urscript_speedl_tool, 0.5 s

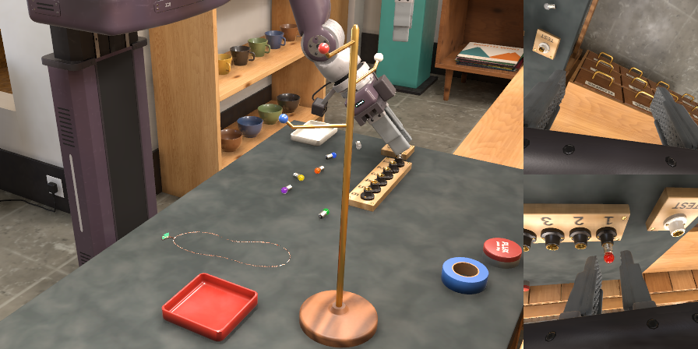R 241 470 1049, 62 76 -19, 27 1 96, 23. L 272 324 1263, 0 100 -1, 26 1 97, 94. Camera 526, 0 45 89, 100 1 0

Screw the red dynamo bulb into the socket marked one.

speedl(in_tool([0.000, -0.004, 0.007, 0.00, 1.00, 0.02]), a=5) # right
rq_move(192) # right
speedl(in_tool([0.000, 0.000, 0.000, 0.00, 0.00, 0.00]), a=5) # left
rq_move(0) # left
